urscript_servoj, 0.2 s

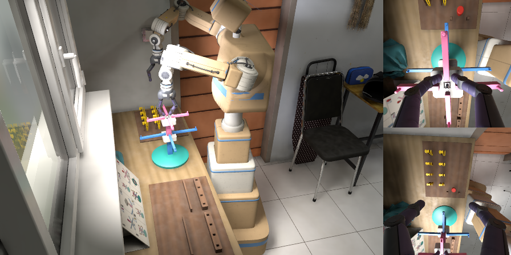R joints 116 28 -116 100 -73 20 -32, 407 -239 349, 0 0 -100, -98 -20 0, 90, tips 0 -53 146, 0 53 147. L joints 108 -6 -116 92 -61 14 -159, 361 35 279, 3 -2 -100, -97 -23 -3, 17, tips 0 16 145, 0 -17 146. Torso joints 597. Base. Camera 292 1483 1177, -3 -82 -57, -100 4 -1
servoj([2.0254, 0.4819, -2.0167, 1.7394, -1.2761, 0.3456, -0.5506]) # right
rq_move(73) # right
set_thumb([0.000, -0.053, 0.146]) # right
set_index([0.000, 0.053, 0.147]) # right
servoj([1.8788, -0.0993, -2.0166, 1.6014, -1.0669, 0.2456, -2.7724]) # left
rq_move(221) # left
set_thumb([0.000, 0.016, 0.145]) # left
set_index([0.000, -0.017, 0.146]) # left
set_torso([0.597])
set_base([0.000, 0.000, 0.0000])

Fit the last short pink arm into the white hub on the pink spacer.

servoj([2.0256, 0.4832, -2.0166, 1.7408, -1.2759, 0.3449, -0.5501]) # right
rq_move(74) # right
set_thumb([0.000, -0.054, 0.146]) # right
servoj([1.9064, -0.0910, -1.9993, 1.6129, -1.0793, 0.2681, -2.7685]) # left
rq_move(199) # left
set_thumb([0.000, 0.022, 0.146]) # left
set_index([0.000, -0.021, 0.146]) # left
set_base([0.000, 0.000, 0.0004])
